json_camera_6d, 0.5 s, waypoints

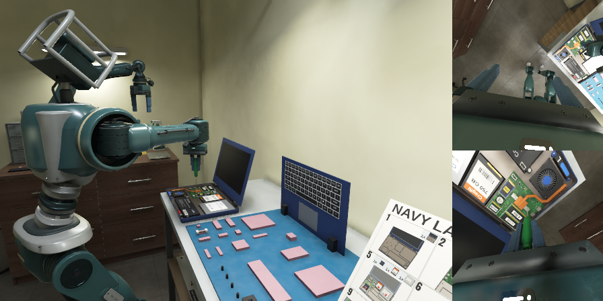R -150 88 1315, 1 97 22, -99 -3 16, 17. L -430 -209 1349, 1 98 21, 79 13 -60, 110. Base. Camera 490, -1 -98 -21
{"right": {"position": [-0.150, 0.088, 1.315], "rotation": [-0.158, 0.220, -0.963, -0.987, -0.029, 0.155], "gripper": 0.017}, "left": {"position": [-0.430, -0.209, 1.349], "rotation": [0.616, -0.172, 0.769, 0.788, 0.128, -0.603], "gripper": 0.110}, "base": [0.000, 0.000, 0.000]}

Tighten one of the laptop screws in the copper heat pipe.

{"right": {"position": [-0.149, 0.096, 1.316], "rotation": [-0.192, 0.217, -0.957, -0.981, -0.038, 0.188], "gripper": 0.000}, "left": {"position": [-0.430, -0.209, 1.349], "rotation": [0.616, -0.173, 0.769, 0.788, 0.128, -0.603], "gripper": 0.110}, "base": [0.000, 0.000, 0.000]}
